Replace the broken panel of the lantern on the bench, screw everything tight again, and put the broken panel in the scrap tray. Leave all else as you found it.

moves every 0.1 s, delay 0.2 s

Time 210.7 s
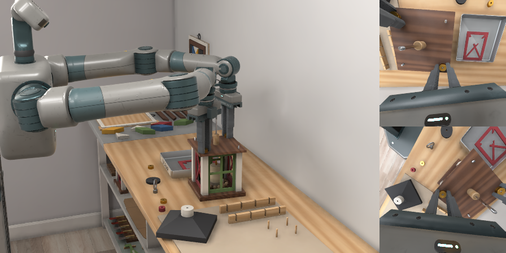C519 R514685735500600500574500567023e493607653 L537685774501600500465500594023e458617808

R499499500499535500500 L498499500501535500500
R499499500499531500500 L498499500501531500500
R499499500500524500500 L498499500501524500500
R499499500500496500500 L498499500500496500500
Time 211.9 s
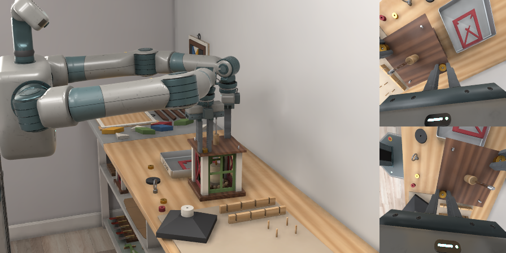C519 R514685735500600500595500532022e493607653 L537685774501600500501500600033e458619808

L499499500499443499500
L499498500499439499500
L498499500500438500500
L498499500500437500500e502501494
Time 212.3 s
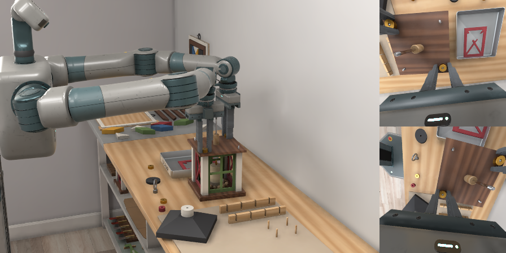C519 R514685735500600500595500532022e493607653 L537685774501600500451500587032e458618809

L498499500500437500500
L499499500499443500500
L499499500499469500500
L499499500500500500468
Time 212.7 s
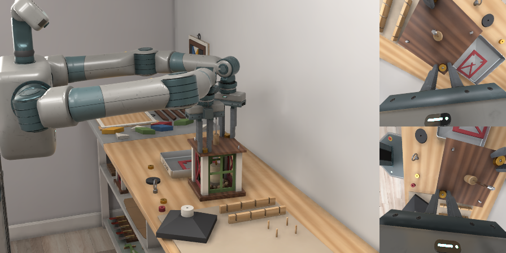C519 R514685735500600500595500532022e493606653 L537684774501600500403501525032e458618808

L498499500501523500500e501500495
L498499500501533500500
L498499500500536500500
L498499500500535500500
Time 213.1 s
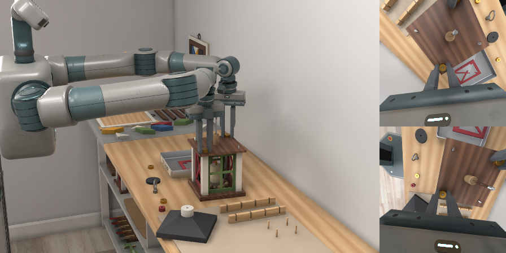C519 R514685735500600500595500532022e493607653 L537685774501600500406501533022e458618808

L498499500500489500500
hold
hold
hold
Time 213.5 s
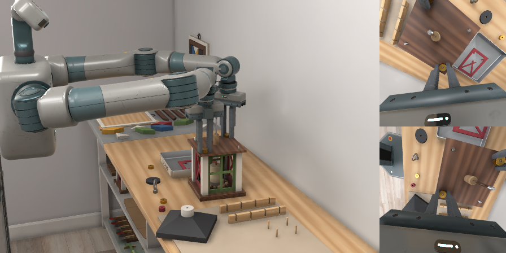C519 R514685735500600500595500532022e493607653 L537685774501600500412500547022e458619808

hold
R499499500500500500515 L498499500500499500515
hold
hold
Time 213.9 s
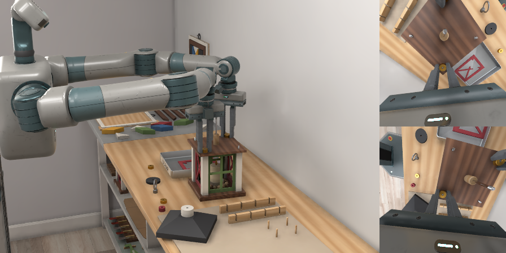C519 R514685735500600500595500532025e493607653 L537685774501600500406500535022e458619808

R498499500
R498496500 L498493500
R497489500 L497484501500498500500
R494484499500498500500 L489479504500495499500e497488509
